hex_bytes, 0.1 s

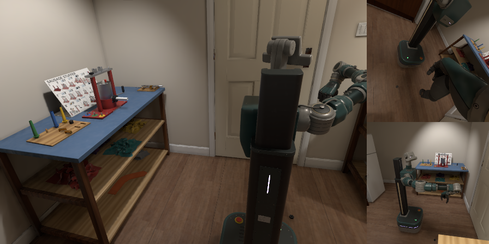R 793 513 1172, -1 100 -1, -85 -1 -53, 30, tips 15 16 125, 15 78 125, 6 44 74, -10 40 66, -21 39 60. Base. Camera 1349, -3 43 90, 100 7 0

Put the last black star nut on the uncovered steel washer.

80480187C800800800B1C800800800800800800800800800800800800800800800800800800
